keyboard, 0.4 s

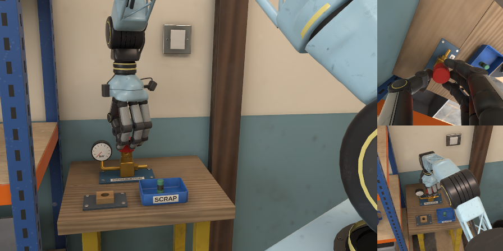R -162 286 935, 0 100 0, 66 0 -75, 36, tips 0 -28 176, 30 17 178, 0 31 178, -30 17 178. Camera 398, 1 25 97, 100 -3 0

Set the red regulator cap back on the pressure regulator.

> a1 r4 thumb 0 -10 3 middle 0 10 3
